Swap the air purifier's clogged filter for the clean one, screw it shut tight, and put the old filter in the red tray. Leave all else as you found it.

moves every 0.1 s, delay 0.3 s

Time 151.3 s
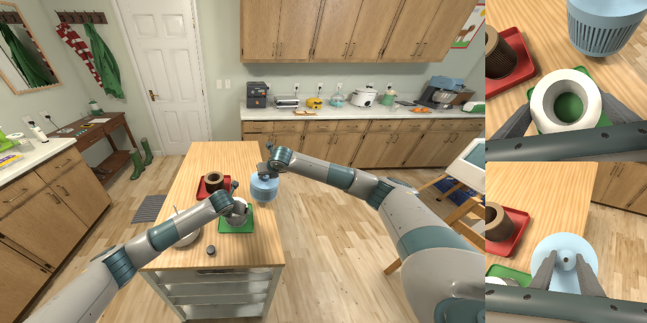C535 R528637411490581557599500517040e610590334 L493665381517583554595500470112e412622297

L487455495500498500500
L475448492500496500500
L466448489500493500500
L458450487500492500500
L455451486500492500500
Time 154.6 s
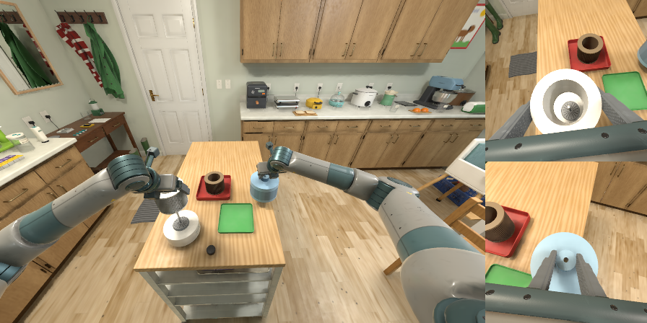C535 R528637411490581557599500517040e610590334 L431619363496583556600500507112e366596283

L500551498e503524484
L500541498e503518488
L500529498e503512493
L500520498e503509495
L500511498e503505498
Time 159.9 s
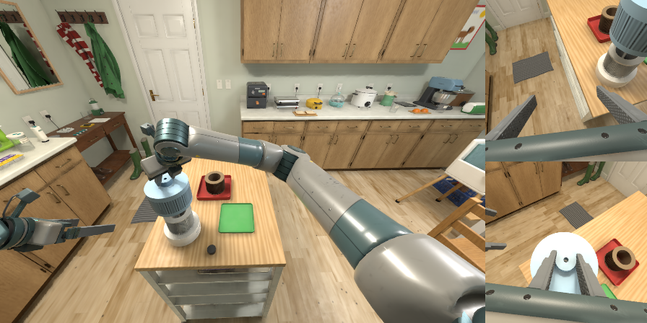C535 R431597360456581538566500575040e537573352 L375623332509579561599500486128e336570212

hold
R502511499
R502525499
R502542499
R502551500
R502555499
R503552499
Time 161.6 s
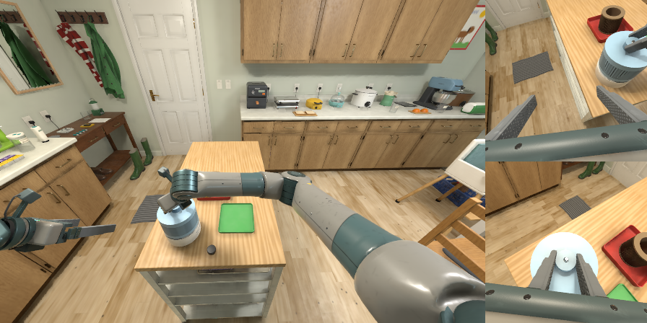C535 R431634360456581538566500575040e543595347 L375623332509579561599500486128e336570212

R502499499500500500524
hold
hold
hold
R505493496
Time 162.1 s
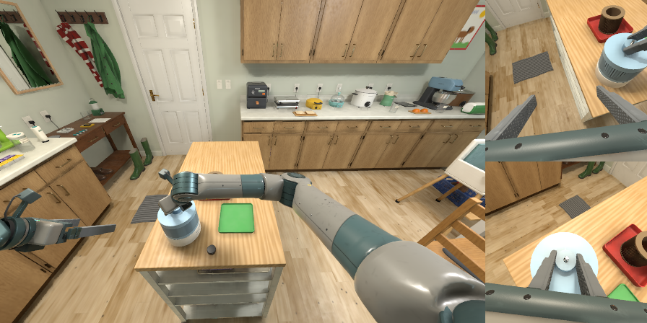C535 R431635360456581539566500575064e543595347 L375623332509579561599500486128e336570212

R511483491
R520477484499498498500
R530480477498494494500
R537491474496489490500
R541503473494486487500
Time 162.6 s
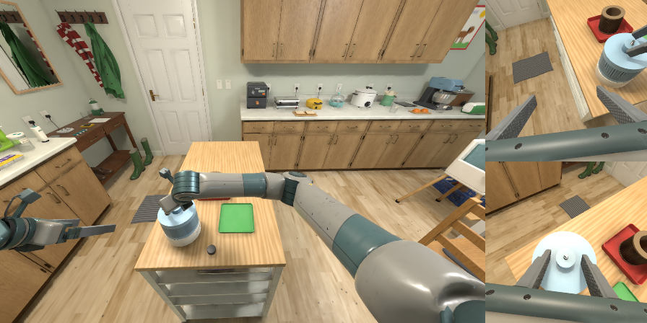C535 R434630357456581538566500575064e545593347 L375624332509579561599500486128e336570212

R539515474493484485500
R536524476493483484500
R531532479493483484500
R528537482493484484500
R526541484493484484500
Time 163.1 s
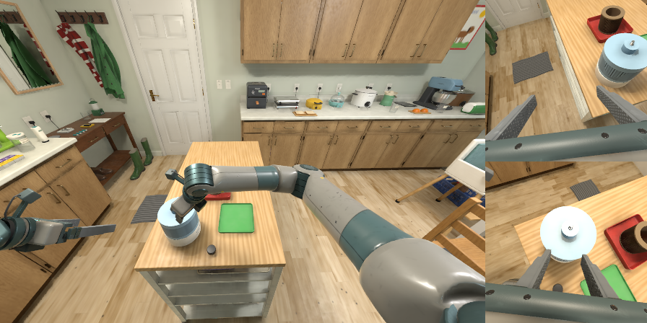C535 R450632346466591524549495587064e553589350 L375623332509579561599500486128e336570212

R525542485493484484500
R524542485493484485500
R524541485493484485500
R521536487494486487500
R517528490495489489500
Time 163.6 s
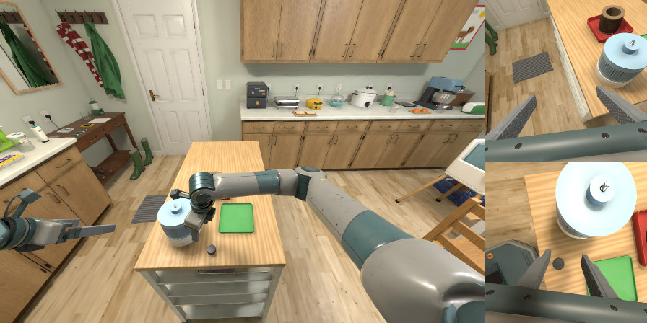C535 R461650340485599508524496597064e554592349 L375623332509579561599500486128e336570212

R512518493497493493500
R507509496499496496500
R504503498
hold
hold
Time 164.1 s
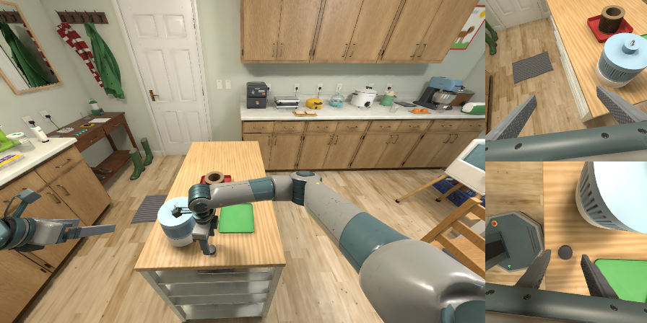C535 R468662336500600500508500600064e552595348 L375623332509579561599500486128e336570212

R501511499
R501524499
R501532498
R501529499
R501519499
hold
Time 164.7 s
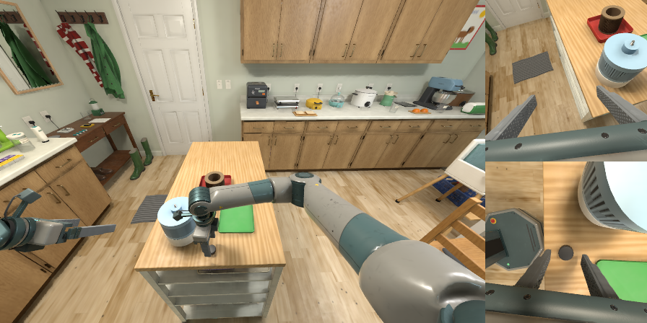C535 R468668336500600500508500600064e552598346 L375623332509579561599500486128e336570212

hold
hold
R501499499500500500460
R501499499500500500460
R501499499500500500460
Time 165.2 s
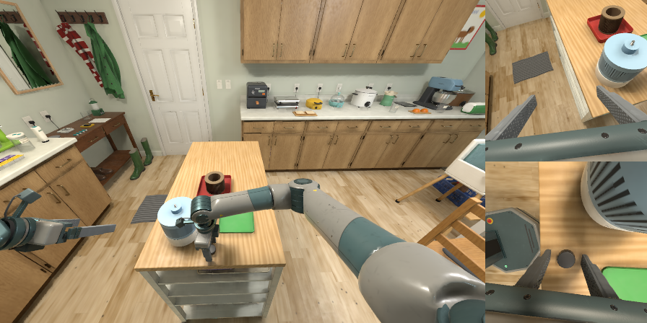C535 R468674336500600500508500600064e552601345 L375623332509579561599500486128e336570212

R501499499500500501490
R501499499500500501490
R502499499500500500490
R501498499
R501489500
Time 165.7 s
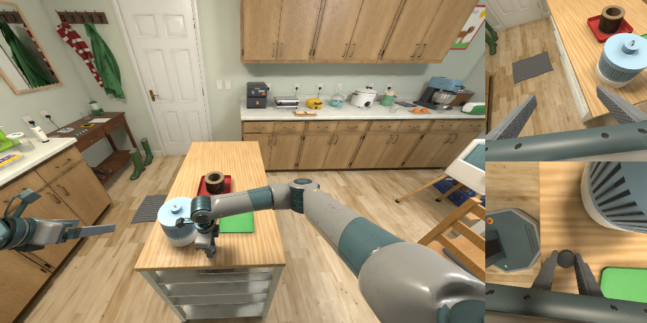C535 R468674335500600500508500600035e552601345 L375623332509579561599500486128e336570212

R500478500500499500500
R497466502500493500500
R494458504500487500500
R490454506500482500500
R489453507500479500500
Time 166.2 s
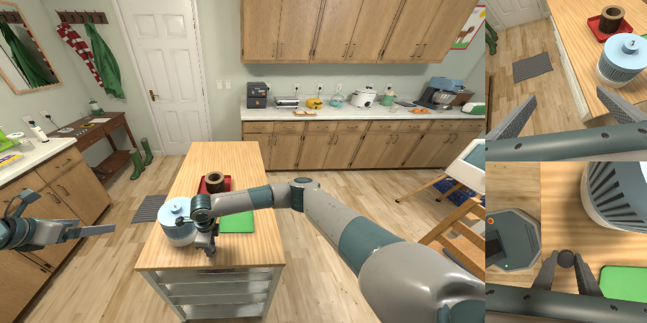C535 R468670336500600500507500600035e552597347 L375623332509579561599500486128e336570212

R488454508500478500500
R488454508500478500500
R489454508500478500500
R489454507500478500500
R488454507500478500500
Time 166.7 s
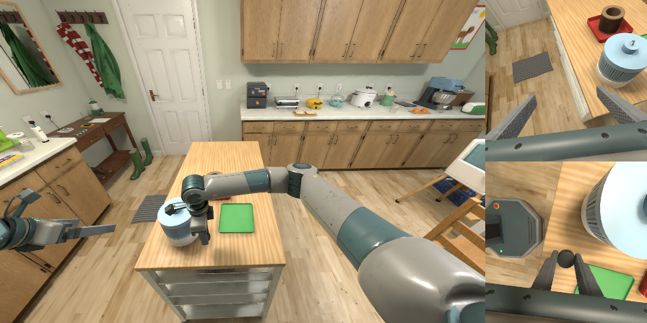C535 R463650339500600500478500598035e547583351 L375624332509579561599500486128e336570212

R488455508500478500500
R486456509500478500500
R485460510500478500500
R481468513500478500500
R475476516500478500500
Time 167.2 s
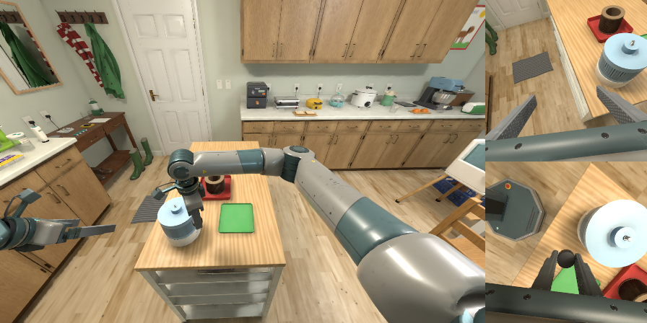C535 R457630343500600500446500584035e540569353 L375623332509579561599500486128e336570212

R469487520500478500500
R465496522501478500500
R465505523501478501500
R467510522501479501500
R474511518501483501500
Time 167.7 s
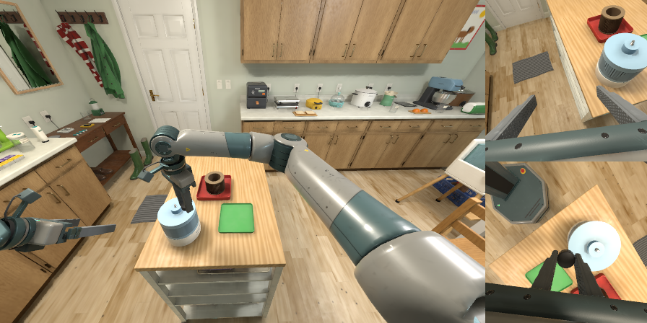C535 R444619351501600499419501559035e528561351 L375623332509579561599500486128e336570212

R481510513501487501500
R490507507
hold
hold
hold
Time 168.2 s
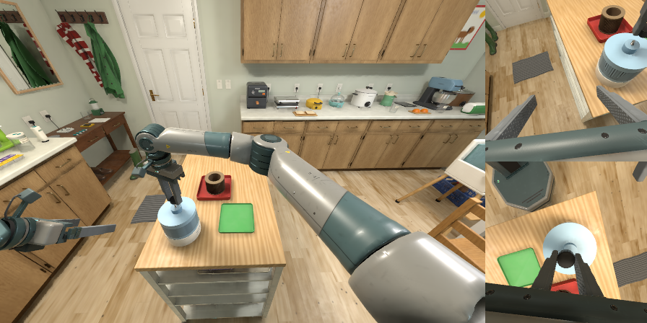C535 R433623358500600499407500538035e517562347 L376623332509579561599500486128e336570212

hold
R501507499
R501514499
R501518499
R501514499
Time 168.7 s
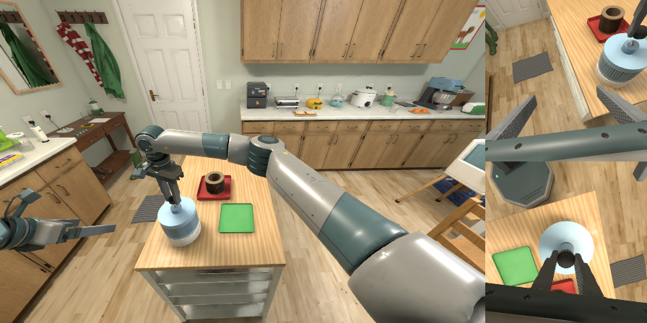C535 R433624359500600500407500537035e517562347 L375623332509579561599500486128e336570212

R501508499
hold
hold
R502501499500507500500
R502501499500515500500
